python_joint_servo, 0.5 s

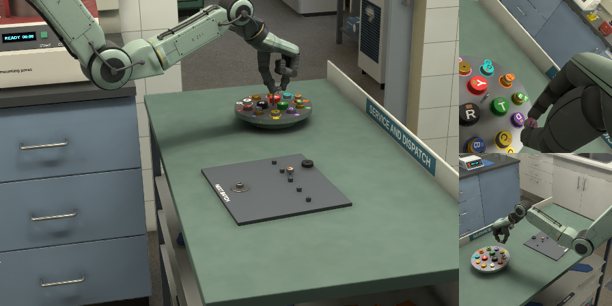R joints -9 24 87 3 -71 -5, 730 136 1009, 5 1 -100, 97 24 5, 4, tips 20 39 148, 21 71 150, 8 54 76, -13 51 68. Torso joints 788. Base. Camera 75 -1654 1640, 25 88 -39, 96 -29 -3
arm.servo_j([-0.161, 0.414, 1.522, 0.054, -1.240, -0.081])
arm.gripper.move(0.004)
arm.move_thumb(0.020, 0.039, 0.148)
arm.move_index(0.021, 0.071, 0.150)
arm.move_middle(0.008, 0.054, 0.076)
arm.move_ring(-0.013, 0.051, 0.068)
torso.move(0.788)
base.move(0.000, 0.000, 0.000)

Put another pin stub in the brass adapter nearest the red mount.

arm.servo_j([-0.326, 0.552, 1.247, 0.013, -1.097, -0.022])
arm.gripper.move(0.000)
arm.move_thumb(0.020, 0.052, 0.145)
arm.move_index(0.023, 0.059, 0.146)
